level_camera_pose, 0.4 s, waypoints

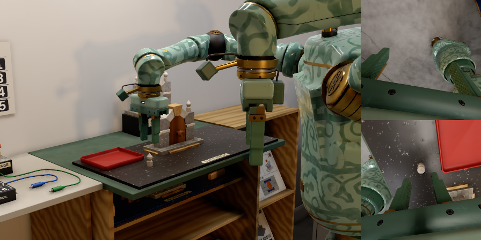R -89 375 1366, 0 100 0, -72 0 69, 37. L 124 239 808, 0 100 0, 8 0 100, 110. Base. Camera 468, 0 23 97, 100 0 0
R478594592500600500428500569037 L531560452500600500508500600110 B500500500

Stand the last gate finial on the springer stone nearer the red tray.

R478610592499600500428500569037
